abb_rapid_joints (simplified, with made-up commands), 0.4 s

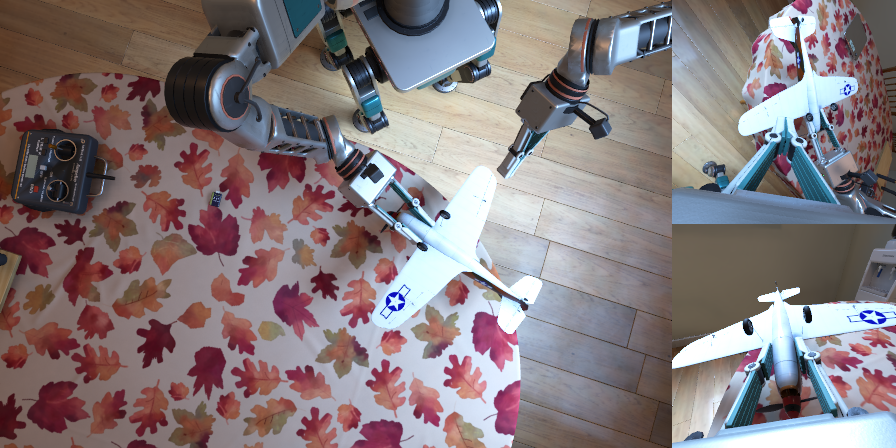R joints -34 132 -5 135 -30 -69 -23, 585 -325 860, 89 35 -30, 42 -88 22, 35. L joints 94 8 -70 104 -148 96 63, 562 -142 962, 37 -51 -78, -9 -85 51, 0. Torso joints 186. Camera 605 -521 1990, -9 4 -99, 46 89 0
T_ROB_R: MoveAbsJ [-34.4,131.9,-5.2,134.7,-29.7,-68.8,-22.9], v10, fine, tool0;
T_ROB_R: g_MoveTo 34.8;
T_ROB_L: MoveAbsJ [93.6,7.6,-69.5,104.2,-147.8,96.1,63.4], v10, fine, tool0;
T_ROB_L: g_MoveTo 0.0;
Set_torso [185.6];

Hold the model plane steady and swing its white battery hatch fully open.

T_ROB_R: MoveAbsJ [-46.7,133.6,7.3,131.8,-28.9,-67.0,-30.1], v200, fine, tool0;
T_ROB_R: g_MoveTo 0.0;
T_ROB_L: MoveAbsJ [95.0,-3.6,-73.8,85.1,-144.6,92.8,78.4], v200, fine, tool0;
Set_torso [184.5];
